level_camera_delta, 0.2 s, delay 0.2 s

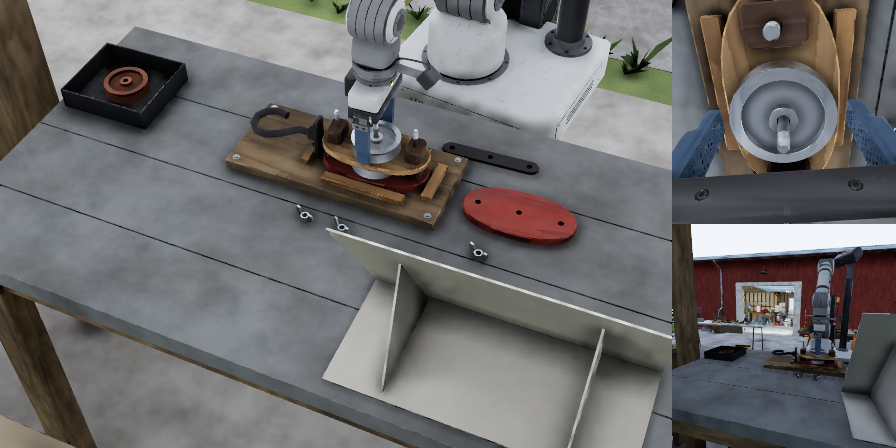R 26 1021 1133, -1 100 0, -39 0 -92, 94. Base. Camera 1932, -3 73 68, 100 4 0

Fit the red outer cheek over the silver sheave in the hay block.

R517442493500500500516 B500500500
